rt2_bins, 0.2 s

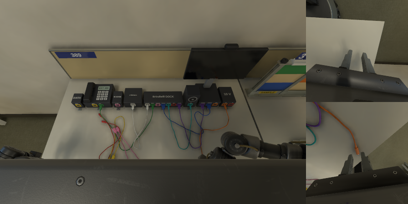R 165 -240 55, -14 10 -99, -59 -81 0, 24. L 194 530 76, 0 0 -100, 17 99 0, 30. Base. Head 0 60. Camera 117 0 829, 50 0 -87, 0 -100 0

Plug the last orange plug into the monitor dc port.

0 126 129 126 128 128 129 198 128 128 128 128 128 128 186 128 128 128 128 128
